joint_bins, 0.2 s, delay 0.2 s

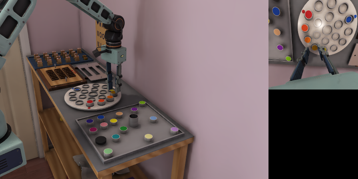R joints -18 40 -15 85 12 56 -5, 586 82 65, 0 1 -100, -9 100 1, 36. Torso joints 336. Camera -102 -724 568, 64 63 -44, 71 -70 3

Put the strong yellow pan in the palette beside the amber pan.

137 114 127 153 127 117 115 67 128
